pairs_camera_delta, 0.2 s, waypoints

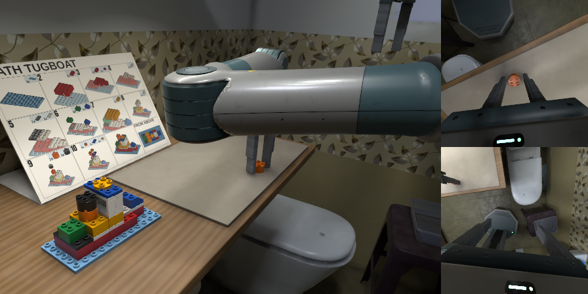R 467 -280 918, -5 93 37, 73 -22 65, 128. L 100 48 856, -5 93 37, -73 22 -64, 49. Camera 385, 5 -93 -38

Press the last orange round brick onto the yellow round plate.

R: position x=+0 y=+0 z=+0 | L: position x=+0 y=+0 z=+0 rotation rx=+0.3 ry=-0.4 rz=-0.3 grip=-40
